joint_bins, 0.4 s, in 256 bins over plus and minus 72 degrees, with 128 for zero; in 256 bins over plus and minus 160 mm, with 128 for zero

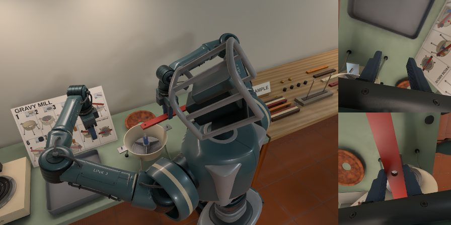R joints 129 31 -108 116 -59 80 0, 355 -90 232, 1 -1 -100, -97 23 -1, 30. L joints 110 38 -99 83 -75 95 -60, 519 204 221, 0 0 -100, 97 -25 0, 47. Torso joints 400. Base. Camera -227 455 925, 55 -52 -65, -71 -70 -4

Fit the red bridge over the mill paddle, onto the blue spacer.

129 103 136 123 134 120 146 46 128 128 128 128 128 128 128 108 129 128 128 128
